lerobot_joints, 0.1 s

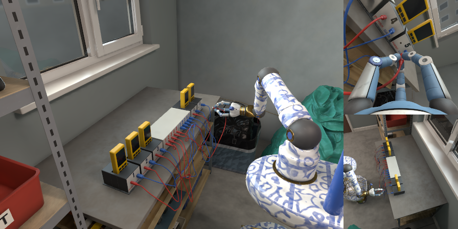R joints 56 66 -12 89 117 81 -92, 521 -446 822, 99 1 -11, 6 -87 49, 5, tips 0 -9 145, 10 6 146, -10 5 146. Torso joints 452. Base. Camera 133 868 1501, 42 -78 -47, -89 -46 -4
{"j1.pos": 56.0, "j2.pos": 65.6, "j3.pos": -12.1, "j4.pos": 89.1, "j5.pos": 117.2, "j6.pos": 81.5, "j7.pos": -91.6, "grip.pos": 3, "thumb_x.pos": 0.0, "thumb_y.pos": -8.5, "thumb_z.pos": 144.7, "index_x.pos": 10.4, "index_y.pos": 5.5, "index_z.pos": 145.9, "middle_x.pos": -9.5, "middle_y.pos": 5.1, "middle_z.pos": 146.1, "t1.pos": 452.1, "forward.pos": 0.0, "left.pos": 0.0, "turn_left.pos": 0.0}

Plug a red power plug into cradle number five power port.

{"j1.pos": 56.0, "j2.pos": 65.5, "j3.pos": -12.1, "j4.pos": 89.2, "j5.pos": 117.3, "j6.pos": 81.4, "j7.pos": -91.6, "grip.pos": 24, "thumb_x.pos": 0.0, "thumb_y.pos": 17.4, "thumb_z.pos": 125.7, "index_x.pos": -24.8, "index_y.pos": -14.6, "index_z.pos": 113.9, "middle_x.pos": 25.9, "middle_y.pos": -15.2, "middle_z.pos": 113.0, "t1.pos": 452.1, "forward.pos": 0.0, "left.pos": 0.0, "turn_left.pos": 0.0}
